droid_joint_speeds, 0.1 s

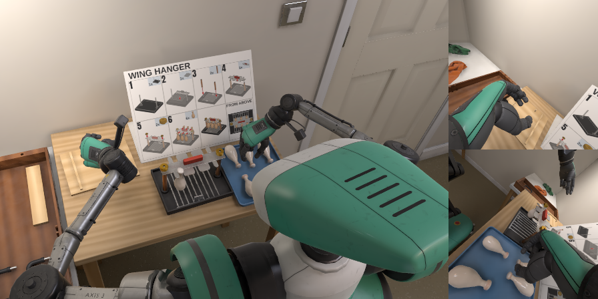R joints 60 40 -63 76 99 -70 -68, 516 -139 92, 3 1 -100, -1 100 1, 13, tips 15 27 124, 15 68 125, 6 43 73, -10 40 65, -21 39 58. L joints 50 63 -57 111 18 -63 134, 597 282 215, 66 -38 -64, -49 -87 1, 29, tips 15 -24 124, 24 -69 125, 6 -69 125, -10 -40 66, -22 -40 60. Torso joints 358. Base. Camera -262 342 1166, 59 -29 -76, -36 -93 8

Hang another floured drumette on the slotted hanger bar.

[-0.03, -0.28, -0.07, -0.39, 0.08, -0.21, 0.07, 0.83, 0.000, 0.000, 0.000, 0.000, 0.000, 0.000, 0.000, 0.000, 0.000, 0.000, 0.000, 0.000, 0.000, 0.000, 0.000, 0.00, 0.00, 0.00, -0.01, 0.00, 0.00, 0.00, 0.69, 0.000, 0.000, 0.000, 0.000, 0.000, 0.000, 0.000, 0.000, 0.000, 0.000, 0.000, 0.000, 0.000, 0.000, 0.000, 0.000, 0.000, 0.000, 0.00]
